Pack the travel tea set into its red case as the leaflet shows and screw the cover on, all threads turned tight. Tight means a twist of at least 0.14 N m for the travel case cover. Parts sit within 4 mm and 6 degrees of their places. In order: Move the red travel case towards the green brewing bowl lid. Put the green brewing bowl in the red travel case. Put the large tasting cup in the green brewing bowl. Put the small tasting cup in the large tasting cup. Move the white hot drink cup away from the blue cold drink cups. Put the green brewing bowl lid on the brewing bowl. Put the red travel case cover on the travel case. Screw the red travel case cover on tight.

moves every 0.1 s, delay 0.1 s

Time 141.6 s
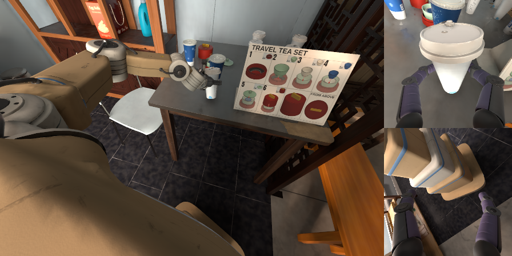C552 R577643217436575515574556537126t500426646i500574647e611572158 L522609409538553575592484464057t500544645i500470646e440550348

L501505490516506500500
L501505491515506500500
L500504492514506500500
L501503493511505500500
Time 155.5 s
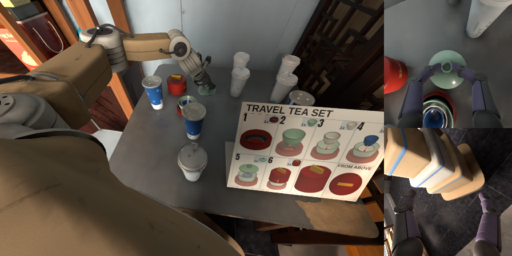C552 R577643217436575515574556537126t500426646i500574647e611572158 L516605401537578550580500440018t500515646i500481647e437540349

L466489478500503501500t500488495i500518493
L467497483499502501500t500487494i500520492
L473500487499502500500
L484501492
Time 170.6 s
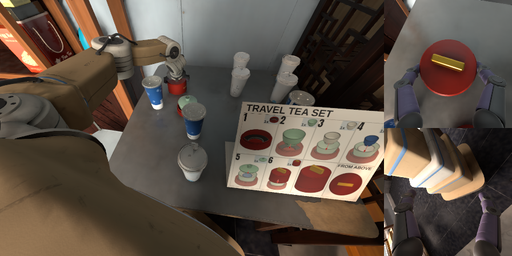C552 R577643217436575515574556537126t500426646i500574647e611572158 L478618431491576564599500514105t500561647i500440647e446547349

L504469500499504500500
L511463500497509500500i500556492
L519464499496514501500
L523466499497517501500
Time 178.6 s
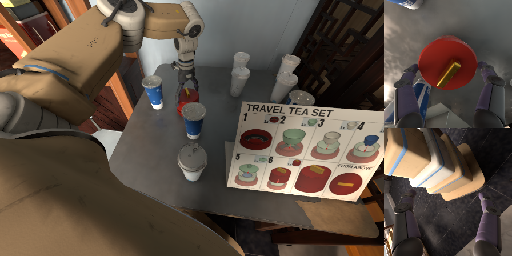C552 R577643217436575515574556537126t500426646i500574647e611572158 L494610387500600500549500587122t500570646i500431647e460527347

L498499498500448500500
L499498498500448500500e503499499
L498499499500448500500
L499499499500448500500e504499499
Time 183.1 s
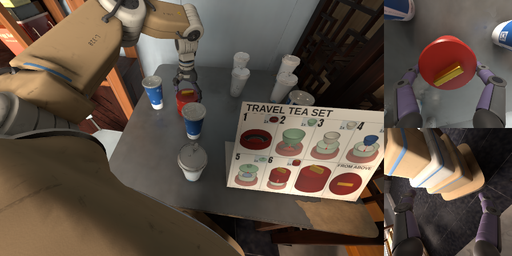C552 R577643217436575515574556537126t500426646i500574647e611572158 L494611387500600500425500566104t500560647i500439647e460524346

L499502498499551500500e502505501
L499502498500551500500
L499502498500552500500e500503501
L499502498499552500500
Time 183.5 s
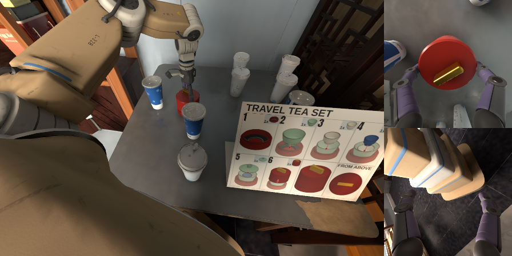C552 R577643217436575515574556537126t500426646i500574647e611572158 L494611387500600500489500599104t500560647i500439647e460524346

L498502498499552500500e503503500
L498502498500552500500e502504500
L498502498500551500500
L498502498499552500500e502504501
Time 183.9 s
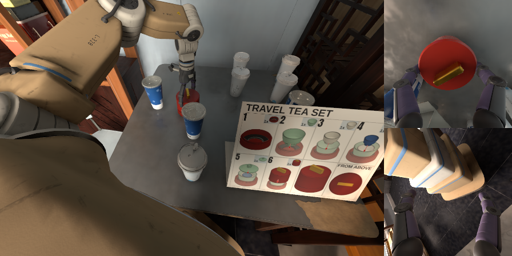C552 R577643217436575515574556537126t500426646i500574647e611572158 L494611387500600500560500580104t500560646i500439647e460524346

L498502498499551500500
L497502498499552500500e504505500
L497502498500552501500e504505500
L497502498500552500500
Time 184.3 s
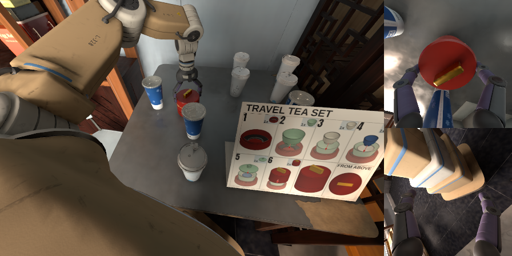C552 R577643217436575515574556537126t500426646i500574647e611572158 L494612387500600500598500518104t500560646i500439647e460525346

L497502498500552500500e502504500
L497502499500551501500
L497502499500544500500e503505500
L497502499500535500500
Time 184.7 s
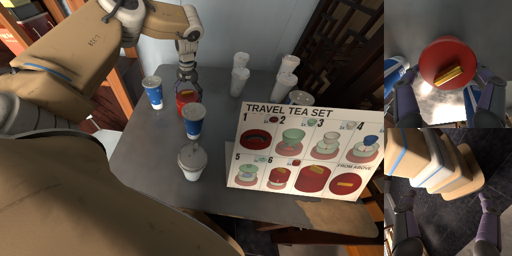C552 R577643217436575515574556537126t500426646i500574647e611572158 L494612387500600500586500449104t500560647i500439647e459525347

L497502499500520500500
hold
hold
L497502500500500501500
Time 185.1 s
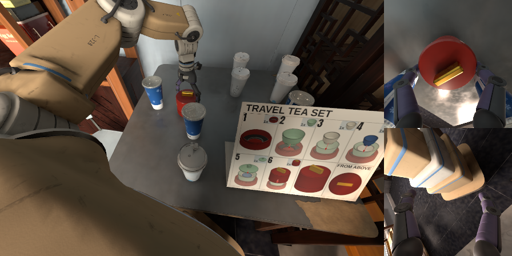C552 R577643217436575515574556537126t500426646i500574647e611572158 L494612386500600500576500435104t500560647i500439647e459524347

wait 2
Lt500472500i500543498
Lt500490501i500515502
Lt500501500i500499500
Lt500503500i500497500
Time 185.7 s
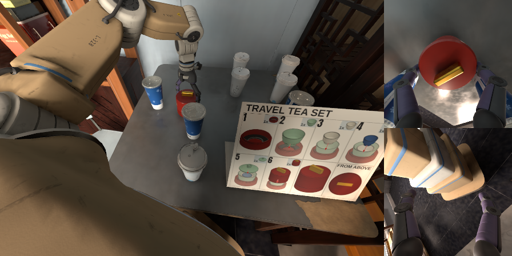C552 R577643217436575515574556537126t500426646i500574647e611572158 L494612387500600500576500435107t500562646i500439647e460525346

Lt500504500i500495500
Lt500508500i500491500
Lt500507500i500495500
Lt500503500
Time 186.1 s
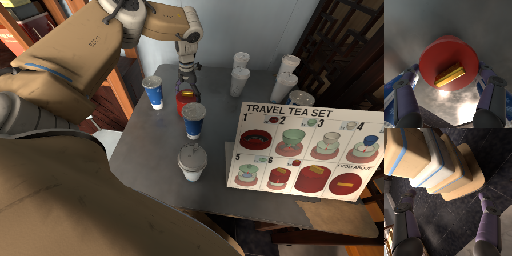C552 R577643217436575515574556537126t500426646i500574647e611572158 L494613386500600500576500435124t500571646i500430647e460525346

hold
L499497499
L499495499500497500500t500499500
L499496499500479500500
L499498499500458500500
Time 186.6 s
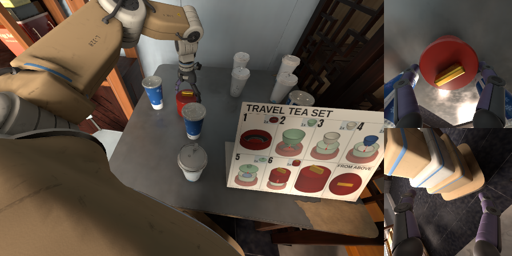C552 R577643217436575515574556537126t500426646i500574647e611572158 L494612386499600500579500439122t500570646i500431647e460525346

L499499498500448500500
L499499498500447500500
L498499499500446500500
L498500499500446500500e503504500
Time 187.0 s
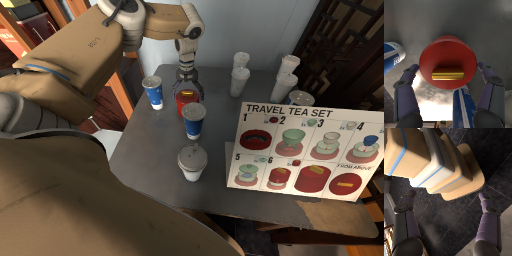C552 R577643217436575515574556537126t500426646i500574647e611572158 L494612386500600500600500508122t500570646i500431647e460528347

L499499498500446500500e503500499
L500498498500446500500e504500499
L499499499500446500500e504501499
L499499499500447500500
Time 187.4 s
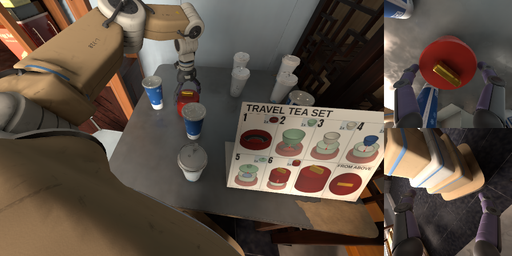C552 R577643217436575515574556537126t500426646i500574647e611572158 L494612386500600500564500577122t500570646i500431647e460528347

L499499499500448500500e503499499
L498499498500447501500
L499498498500447501500e505501500
L499499499500446500500e503501500
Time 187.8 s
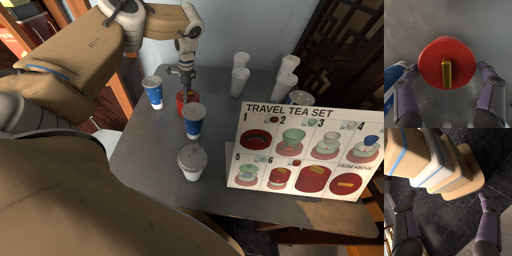C552 R577643217436575515574556537126t500426646i500574647e611572158 L494611386500600500492500600122t500570646i500431647e460528347

L499499499500446500500
L498499499500447500500e502501500
L499499499500448500500
L498499499500447500500e502500500
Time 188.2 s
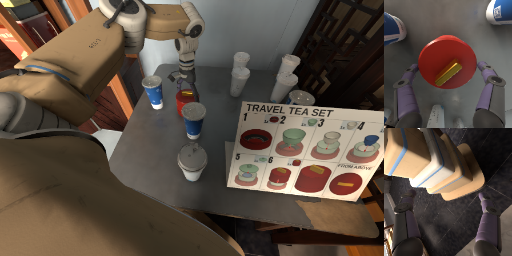C552 R577642217436575515574556537126t500426646i500574647e611572158 L494611386500600499424500565122t500570646i500431647e460528347

L498499498500446500500
L498499498501447500500e501500499
L499499499500447500500e504500499
L499499499500446500500
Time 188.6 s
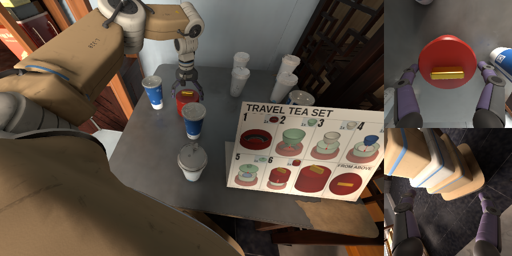C552 R577644217436575515574556537126t500426646i500574647e611573158 L494612387500600500400500492122t500570646i500431647e460529347

L498500498500447500500e502503499
L499498499500447500500e502497500
L499498499500456500500
L499498499500464500500e503500500
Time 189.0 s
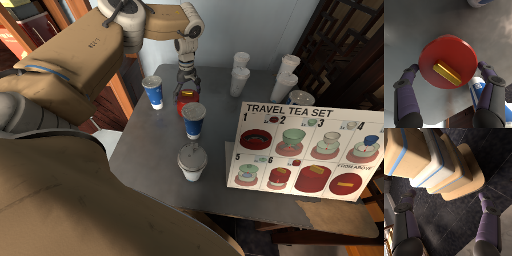C552 R577643217436575515574556537126t500426646i500574647e611572158 L494611386500600499433499426122t500570646i500431647e460528347

L498499499500479500500
hold
hold
L499499498t500495500i500504500
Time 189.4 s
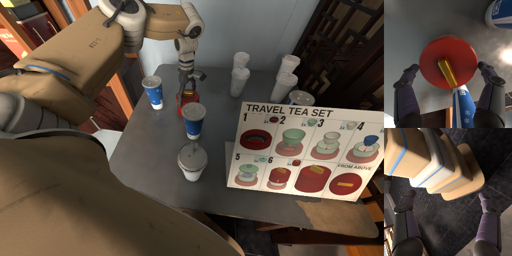C552 R577643217436575515574556537126t500426646i500574647e611572158 L494611387500600499454499411122t500570646i500431647e460528347

hold
L499499499i500504500
Lt500497500i500504500
Li500504500
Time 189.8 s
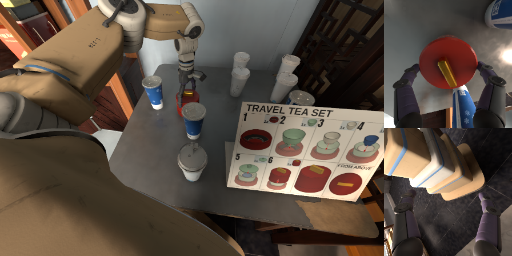C552 R577643217436575515574556537126t500426646i500574647e611572158 L494611387500600499454499411113t500565646i500435647e460528347

Lt500497500i500504499
Lt500502500i500500499
Lt500488502i500518502
Lt500474502i500539500
Lt500462500i500555494
hold
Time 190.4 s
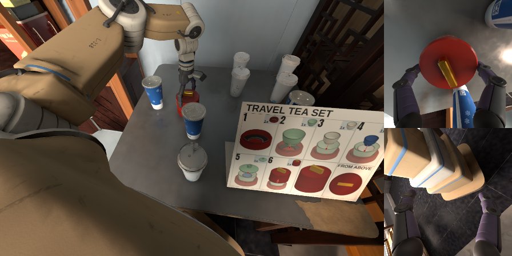C552 R577643217436575515574556537126t500426646i500574647e611572158 L494611387500600499454499411105t500562647i500440647e460528347

L499501499t500461498i500556492
L499503499500503500500
L499504499500521500500
L499504499500540500500
L499504499500551500500
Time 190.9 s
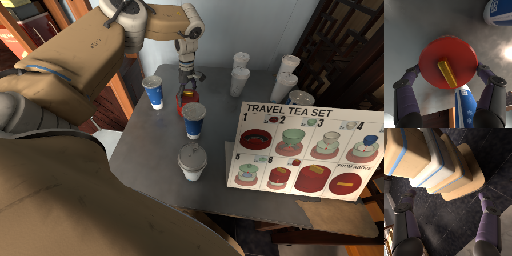C551 R577643217436575515574556537126t500426646i500574647e611572158 L494612387500600500437499422104t500561646i500440647e460527347

L499504499500553500500
L499505499500552500500
L498505499500552500500e501502500
L498505499499552500500e502505501
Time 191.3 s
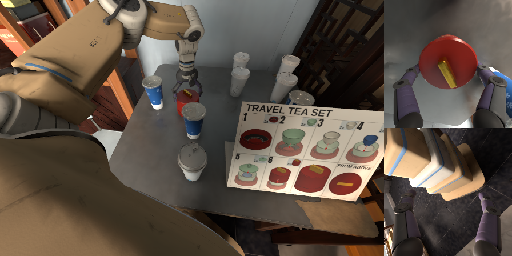C551 R577643217436575515574556537126t500426646i500574647e611572158 L494612387500600500401500487104t500561646i500440647e460525347

L498505499499552500500e502506501
L498506499500553500500e501505501
L498506499500554500500e501505501
L498506499499553500500e502504501
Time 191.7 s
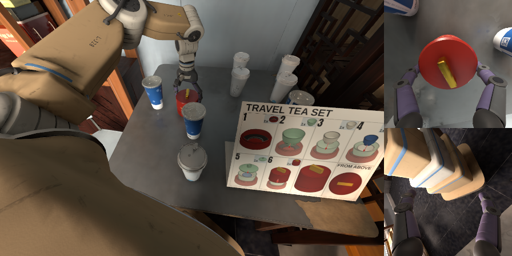C551 R577643217436575515574556537126t500426646i500574647e611572158 L494612387500600500419500559104t500561646i500440647e460526347

L498506499499553500500e502506501
L498506499500553500500e500505501
L497507499500553500500e501504500
L497507499499553500500e504504499
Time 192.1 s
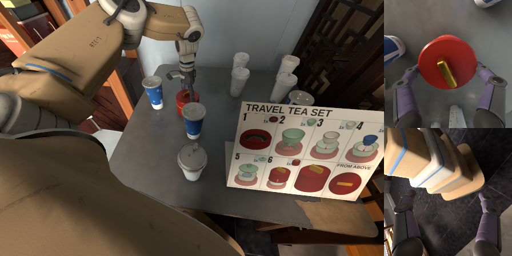C551 R577643217436575515574556537126t500426646i500574647e611572159 L494612387500600501483499598104t500560646i500439646e460525347

L497507499499553500500e503506500
L497507499499552500500e503505500
L497507499500553500500e503504499
L497507499500552501500e503506500
